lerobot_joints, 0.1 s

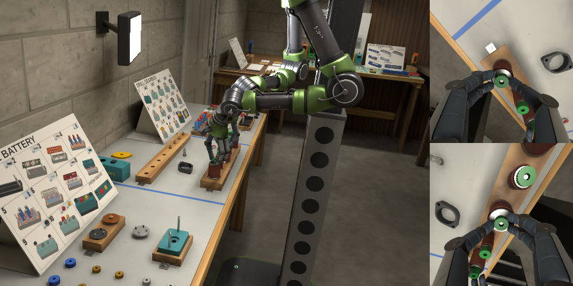R joints -62 -24 114 -23 -57 -142, 241 11 106, -1 -1 -100, -85 -52 2, 21, tips 0 -20 145, 12 18 146, -12 17 147. L joints -3 -42 122 28 -51 133, 239 172 105, -2 0 -100, 79 -61 -2, 24, tips 0 21 145, 12 -19 146, -12 -20 146. Torso joints 836. Base. Camera -20 1394 648, 20 -91 -36, -97 -24 8
{"right_j1.pos": -62.3, "right_j2.pos": -24.0, "right_j3.pos": 113.6, "right_j4.pos": -22.9, "right_j5.pos": -57.0, "right_j6.pos": -142.0, "right_grip.pos": 17, "right_thumb_x.pos": 0.0, "right_thumb_y.pos": -20.5, "right_thumb_z.pos": 145.1, "right_index_x.pos": 11.5, "right_index_y.pos": 17.9, "right_index_z.pos": 146.2, "right_middle_x.pos": -11.5, "right_middle_y.pos": 17.3, "right_middle_z.pos": 146.5, "left_j1.pos": -3.0, "left_j2.pos": -42.0, "left_j3.pos": 122.4, "left_j4.pos": 28.3, "left_j5.pos": -50.5, "left_j6.pos": 132.9, "left_grip.pos": 19, "left_thumb_x.pos": 0.0, "left_thumb_y.pos": 21.2, "left_thumb_z.pos": 145.4, "left_index_x.pos": 11.5, "left_index_y.pos": -19.0, "left_index_z.pos": 146.0, "left_middle_x.pos": -11.5, "left_middle_y.pos": -19.7, "left_middle_z.pos": 146.3, "t1.pos": 836.4, "forward.pos": 0.0, "left.pos": 0.0, "turn_left.pos": 0.0}

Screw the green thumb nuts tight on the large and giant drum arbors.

{"right_j1.pos": -61.5, "right_j2.pos": -24.7, "right_j3.pos": 113.8, "right_j4.pos": -21.1, "right_j5.pos": -54.3, "right_j6.pos": -145.1, "right_grip.pos": 16, "right_thumb_x.pos": 0.0, "right_thumb_y.pos": -20.7, "right_thumb_z.pos": 144.9, "right_index_x.pos": 11.5, "right_index_y.pos": 16.0, "right_index_z.pos": 146.7, "right_middle_x.pos": -11.5, "right_middle_y.pos": 15.3, "right_middle_z.pos": 147.0, "left_j1.pos": -5.4, "left_j2.pos": -42.5, "left_j3.pos": 122.3, "left_j4.pos": 25.8, "left_j5.pos": -47.0, "left_j6.pos": 137.8, "left_grip.pos": 17, "left_thumb_x.pos": 0.0, "left_thumb_y.pos": 20.6, "left_thumb_z.pos": 145.9, "left_index_x.pos": 11.5, "left_index_y.pos": -17.3, "left_index_z.pos": 146.4, "left_middle_x.pos": -11.5, "left_middle_y.pos": -16.7, "left_middle_z.pos": 146.9, "t1.pos": 836.4, "forward.pos": 0.1, "left.pos": -0.1, "turn_left.pos": 0.0}
